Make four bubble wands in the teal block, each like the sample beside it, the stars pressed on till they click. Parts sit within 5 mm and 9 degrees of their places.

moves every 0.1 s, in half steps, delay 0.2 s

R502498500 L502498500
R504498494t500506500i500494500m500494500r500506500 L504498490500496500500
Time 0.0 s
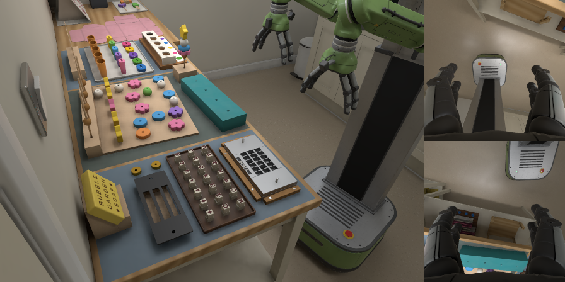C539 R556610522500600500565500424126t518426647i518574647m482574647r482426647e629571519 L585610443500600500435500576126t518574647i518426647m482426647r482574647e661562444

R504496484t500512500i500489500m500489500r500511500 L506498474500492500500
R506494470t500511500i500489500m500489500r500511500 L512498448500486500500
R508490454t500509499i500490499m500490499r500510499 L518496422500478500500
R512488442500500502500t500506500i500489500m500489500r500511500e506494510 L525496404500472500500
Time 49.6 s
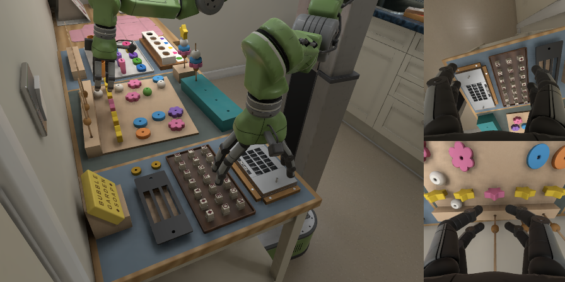C539 R414612458478597492537500407039t519472647i518528647m482527647r482472647e493557505 L521605360500600500401500484126t518574647i518426647m482426647r482574647e558560425

R500498502
hold
R496500501t500503500i500497500m500497500r500503500
R481504495t500506500i500494500m500495500r500505500
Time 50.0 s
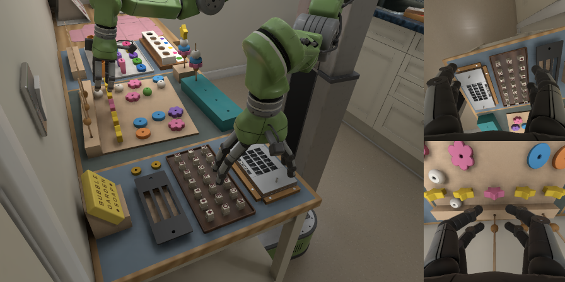C539 R414612458477597491537500407039t519472647i518528647m482527647r482472647e493558505 L521605360500600500401500484126t518574647i518426647m482426647r482574647e558560425

R461506488500502498500m500495500r500505500
R456506485t500505500i500495500m500495500r500505500
R462504486t500503499i500496499m500496499r500503499
R479500493t500506498i500491497m500491497r500508498
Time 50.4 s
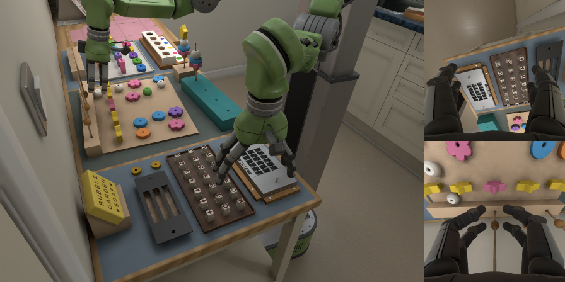C539 R408613456478597491537500407028t519478647i518522647m482523647r482477647e489556503 L521605360500600500401500484126t518574647i518426647m482426647r482574647e558560425

Rt500501500i500499500m500499500r500501500
Rt500499501i500502501r500500501
hold
hold
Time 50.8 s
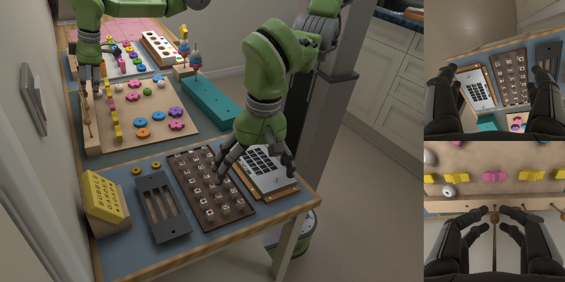C539 R404613455478597491536500407019t519482646i518517646m482518646r482481646e484553500 L521605360500600500401500484126t518574647i518426647m482426647r482574647e558560425

Rt500499500
R502502502t500505500i500495500m500495500r500505500
R504504501
R506502501t500505500i500495500m500495500r500505500
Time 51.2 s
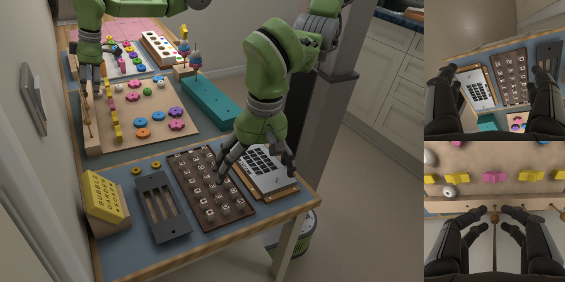C539 R404613455478597491536500407023t519480647i518520647m482519646r482480647e484553500 L521605360500600500401500484126t518574647i518426647m482426647r482574647e558560425

Rt500505500i500495500m500495500r500505500
Rt500505500i500495500m500495500r500505500
Rt500505500i500495500m500495500r500505500
Rt500505500i500495500m500495500r500505500
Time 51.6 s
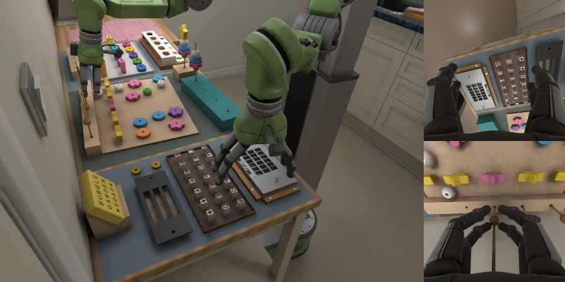C539 R405614455478597491536500407009t519488647i518513647m482513647r482487647e485553500 L521605360500600500401500484126t518574647i518426647m482426647r482574647e558560425

Rt500505500i500495500m500495500r500505500
Rt500504500i500495500m500498500r500503500
Rt500502499i500496498m500495498r500505498
R502494502t500506497i500490495m500489495r500511495
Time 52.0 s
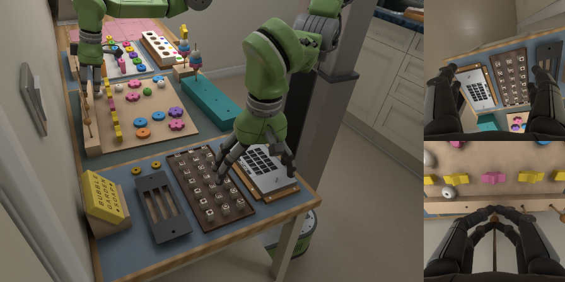C539 R405614454478597491536500407000t519494647i518508647m482509647r482491647e485553500 L521605360500600500401500484126t518574647i518426647m482426647r482574647e558560425

R502482502t500502498i500496497m500495497r500506497
R502466502
R502456502
R502454502m500495498
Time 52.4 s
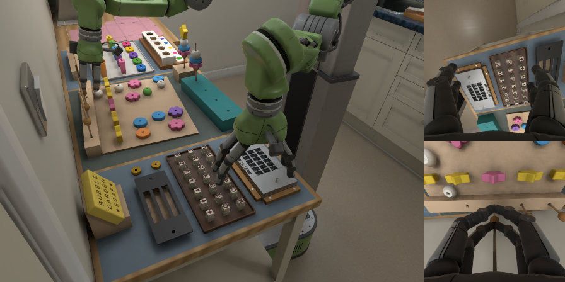C539 R405611455478597491537500407000t519494646i518507646m482508647r482492647e485553500 L521605360500600500401500484126t518574647i518426647m482426647r482574647e558560425

R502460502r500504498
R502472502
R502486502
hold
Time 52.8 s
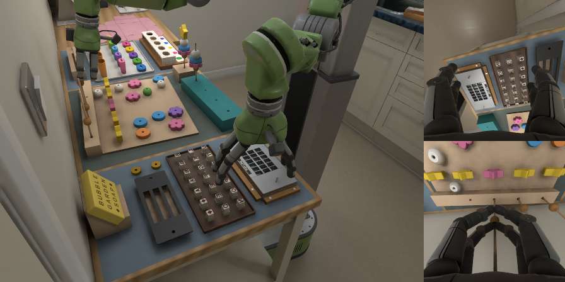C539 R405603455478597491536500407000t519494646i518507646m482509646r482492646e484550500 L521605360500600500401500484126t518574647i518426647m482426647r482574647e558560425

hold
R521492509500508500500
R544484515500518500500
R568474520500528502500
R585468525500536500500
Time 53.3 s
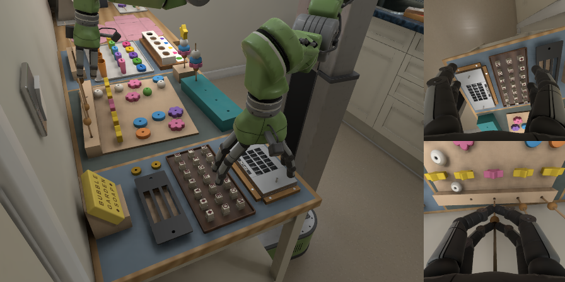C539 R406601455478597492534500406000t519494646i518507646m482509646r482492646e485550501 L521605360500600500401500484126t518574647i518426647m482426647r482574647e558560425

R591466528500540500500
R591468526500540498500
R591468526500540498500
R589468527500540498500
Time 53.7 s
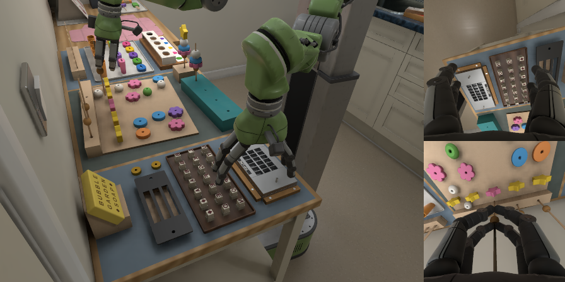C539 R422595460475597497511500401000t519494646i518507646m482509646r482492646e498555505 L521605360500600500401500484126t518574647i518426647m482426647r482574647e558560425

R589468527500542498500e553488524
R591470528502542498500
R593476528502540498500
R591488526500540498500
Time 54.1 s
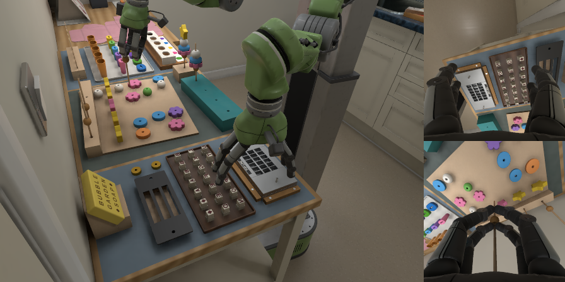C539 R441589465476597503482499402000t519494646i518507646m482509646r482492646e510556511 L521605360500600500401501484126t518574647i518426647m482426647r482574647e558560425

R589506526500540498500
R589520527500542498500
R589530527500542498500e544502543
R589536527500540498500e542500547
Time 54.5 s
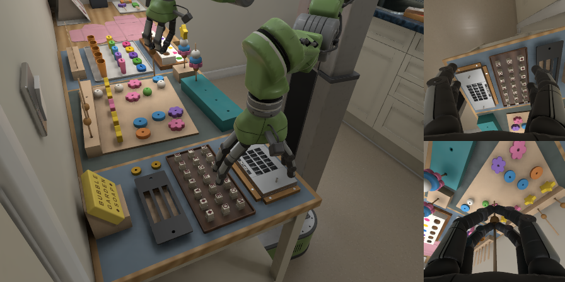C539 R460586471478597510454499411000t519494646i518507646m482509646r482492646e521555518 L521605360500600500401500484126t518574647i518426647m482426647r482574647e558560425

R589540527502540498500e537500548
R589538527500540498500e531502547
R585536527500538498500
R575532523500534498500
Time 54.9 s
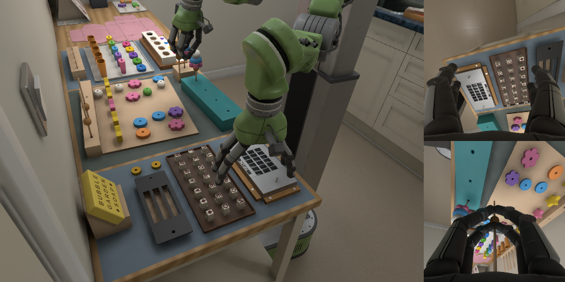C539 R479593476482597516430499428000t519494646i518507646m482509646r482492646e530556528 L521605360500600500401500484126t518574647i518426647m482426647r482574647e558560425

R556524518500526498500
R535516511500516498500
R517508507500508500500
hold
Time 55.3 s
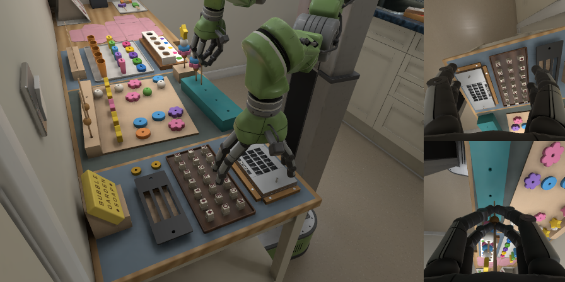C539 R494600481487597520415499447000t519494646i518507646m482509646r482492646e534558536 L521605360500600500401500484126t518574647i518426647m482426647r482574647e558560425

hold
hold
R502508500496500497500
R500514500493500495500
R500516502
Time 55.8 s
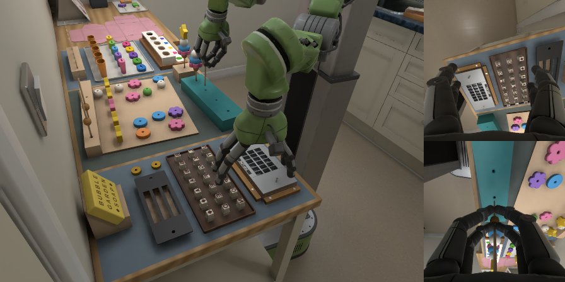C539 R496601482488597520413499450000t519494646i518507646m482509646r482492646e534558537 L521605360500600500401500484126t518574647i518426647m482426647r482574647e558560425

R500516502496500499500
R500512502489500494500
R500506502481500489500
R499504504478500487500
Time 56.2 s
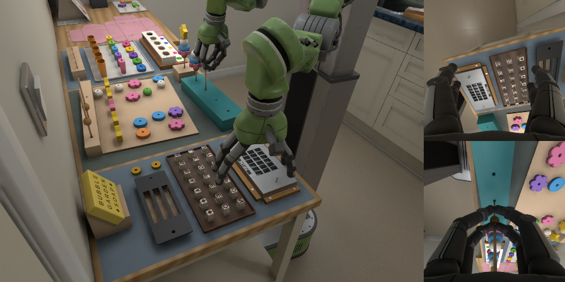C539 R496605481490598517413500451000t519494646i518507646m482509646r482492646e535562538 L521605360500600500401500484126t518574647i518426647m482426647r482574647e558560425

R499504506480500487500
R499504504487500492500
R502506502
hold
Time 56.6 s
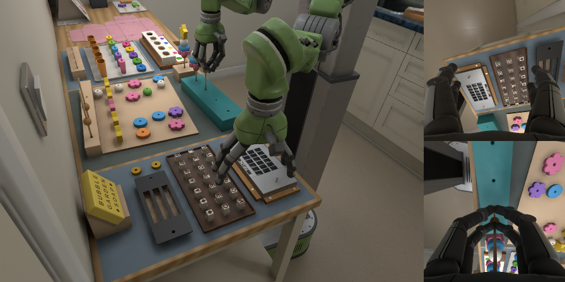C539 R496606481499600503413500451000t519494646i518507646m482508646r482492646e539567540 L521605360500600500401500484126t518574647i518426647m482426647r482574647e558560425

hold
hold
R502502502
R502504502
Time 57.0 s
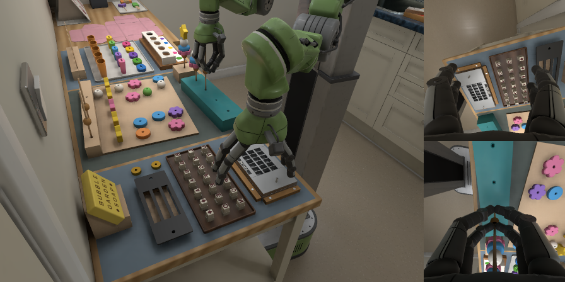C539 R496607481500600501413500451000t519494646i518507646m482508646r482492646e539568540 L521605360500600500401500484126t518574647i518426647m482426647r482574647e558560425

R500506502
R500508502
R502498502r500505498
hold
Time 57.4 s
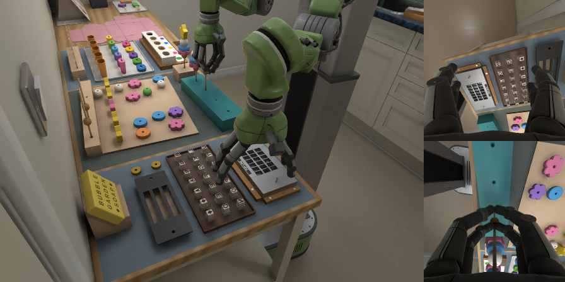C539 R496607481500600501413500451000t519494646i518507646m482508646r482491646e539568540 L521605360500600500401500484126t518574647i518426647m482426647r482574647e558560425

R500498500
hold
hold
hold
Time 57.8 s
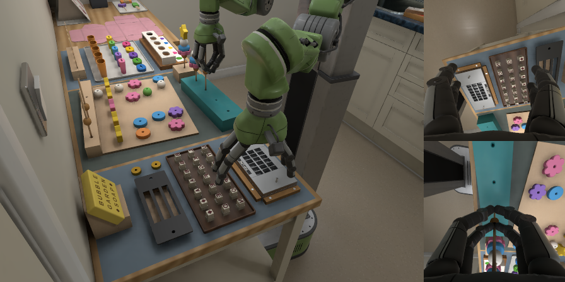C539 R496607481500600501413500451000t519494646i518507646m482508646r482492646e539568540 L521605360500600500401500484126t518574647i518426647m482426647r482574647e558560425

R502496502i500497499
R502494502t500499499i500500499m500499499r500502499
R499496504t500495500i500504500m500504500r500496500
R499500506t500492501i500507501m500508501r500492501
R494508513
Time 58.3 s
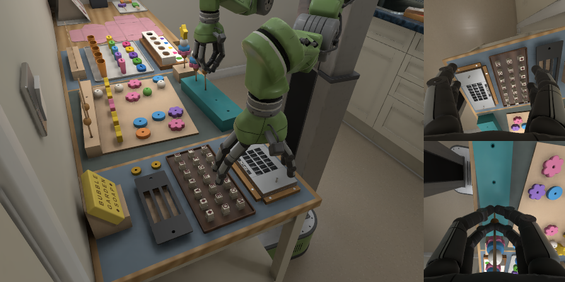C539 R496606481500600501413500451000t519493646i518507646m482506645r482494645e539568540 L521605360500600500401500484126t518574647i518426647m482426647r482574647e558560425

R491516519
R491524517t500499500
R496532512i500501500
R499538506
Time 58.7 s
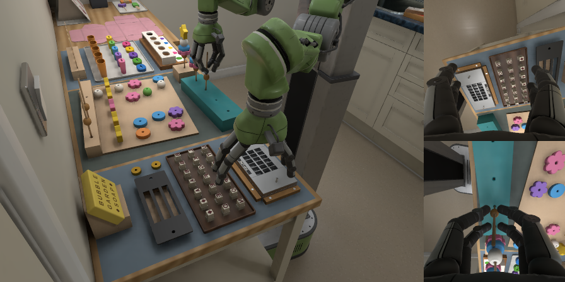C539 R495608484500600501413500451011t519486647i518513647m482514646r482486646e540568541 L521605360500600500401500484126t518574647i518426647m482426647r482574647e558560425

R500540502
R502538502
R502532502
R502520502
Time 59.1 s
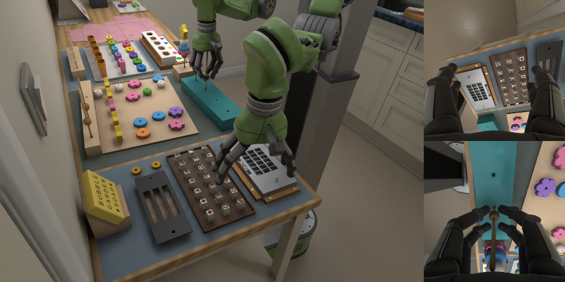C539 R494616485500600501413501451012t519486647i518514647m482514646r482486646e542572542 L521605360500600500401500484126t518574647i518426647m482426647r482574647e558560425

R503518505500500498500
hold
hold
R501494504t500497500i500503500m500503500r500497500
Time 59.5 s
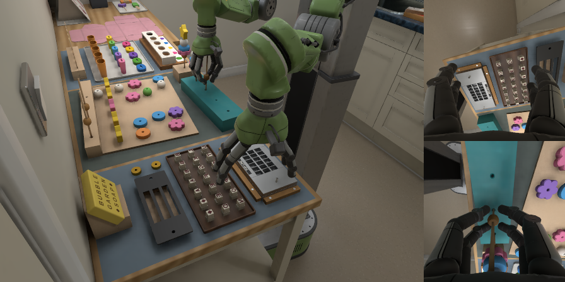C539 R494618484500600499413500451012t519486647i518514647m482514646r482486646e542573542 L522605360500600500401500484126t518574647i518426647m482426647r482574647e558560425

R502470502t500492500i500508500m500509500r500492500
R500452498t500487500i500513500m500514500r500487500
R502440500t500488500i500513500m500513500r500487500
R502424502498500502500t500492500
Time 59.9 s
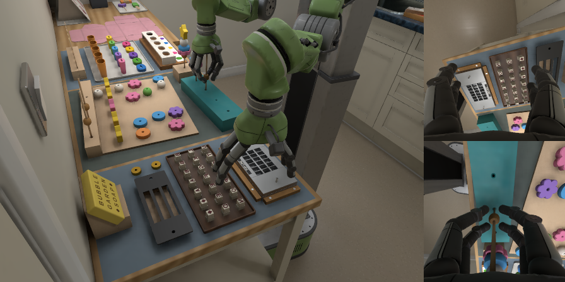C539 R494615485501600500413501451019t519482647i518517647m482517646r482483646e542572542 L521605360500600500401500484126t518574647i518426647m482426647r482574647e558560425

R502408502
R500408502498500502500
R494422501500498502500
R482444501500486502500
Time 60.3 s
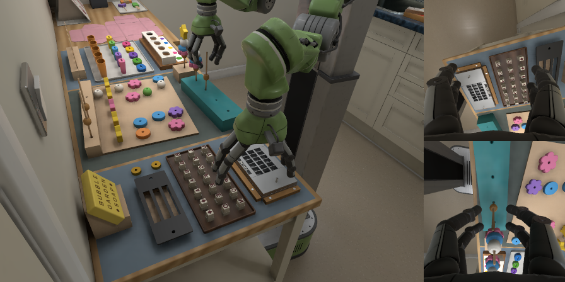C539 R494600484500600499413499451043t519470647i518530647m482530646r482470646e540564540 L521605360500600500401500484126t518574647i518426647m482426647r482574647e558560425

R467462501499474504500
R456476499497466504500
R450484499497464504500
R448492498499462504500
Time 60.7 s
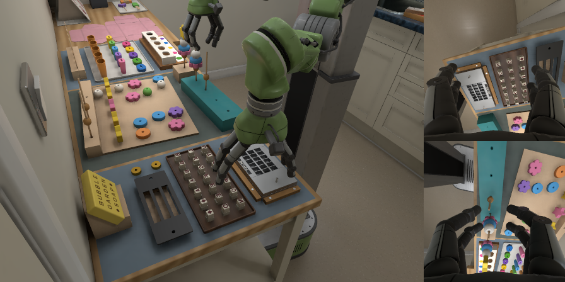C539 R490587484498600498418497442044t519470647i518530647m482530646r482470646e539554538 L521605360500600500401500484126t518574647i518426647m482426647r482574647e558560425

R449500501499462504500
R451510501500460502500
R453518501502460500500
R454524499502462500500
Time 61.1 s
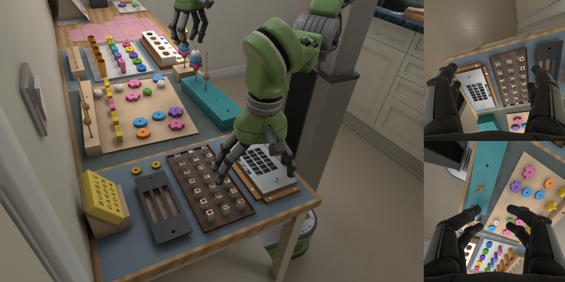C539 R479585484497600496437495422044t519470647i518530647m482530646r482470646e535552532 L521605360500600500401500484126t518574647i518426647m482426647r482574647e558560425

R454528499500462502500
R454530499500462500500
R454530499502462500500
R456530499502462500500
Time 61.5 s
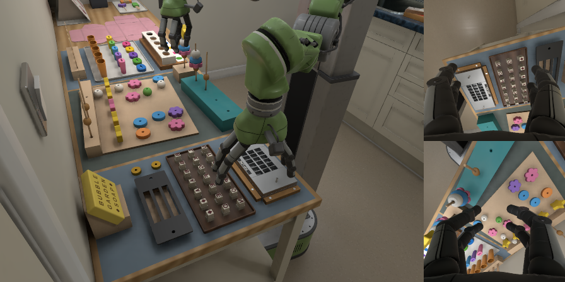C539 R469590484499600497463496407044t519470647i518530647m482530646r482470646e529553528 L521605360500600500401500484126t518574647i518426647m482426647r482574647e558560425

R455530501500462500500
R455530501500462500500
R456530499502462502500
R456530499502460502500
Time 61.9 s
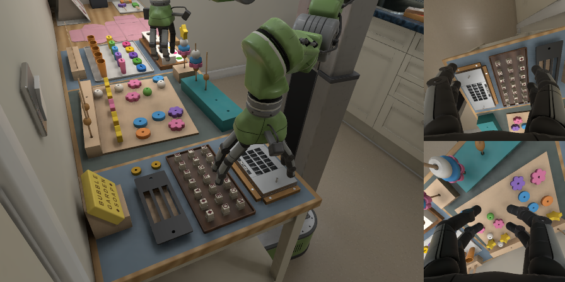C539 R459597483501600498490498400044t519470647i518530647m482530646r482470646e522554523 L521605360500600500401500484126t518574647i518426647m482426647r482574647e558560425

R458532500500460500500
R458534500500462500500
R460536500500462502500
R462536500500462502500
